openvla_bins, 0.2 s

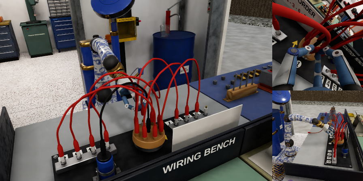R 17 65 815, 52 75 -41, -78 22 -58, 8, tips 0 -18 146, 4 7 142, -8 6 144. Base. Camera 592, -4 -89 -45

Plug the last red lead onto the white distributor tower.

129 131 126 128 128 128 14 127 122 134 136 130 136 121 134 135 128 128 128
